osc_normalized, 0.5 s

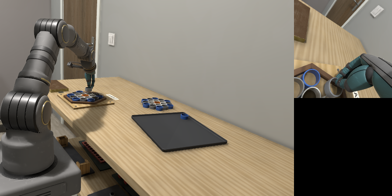R 444 450 50, 3 5 -100, 67 74 6, 0, tips 13 36 104, 17 46 105, 3 44 105. Base. Camera -71 -665 374, 60 75 -28, 79 -60 10

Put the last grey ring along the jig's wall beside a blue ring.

[-0.013, 0.044, -0.005, -0.009, -0.002, 0.047, 1.00, 0.000, 0.000, 0.000, 0.000, 0.000, 0.000, -0.001, -0.005, -0.006, 0.000, 0.000, 0.000]
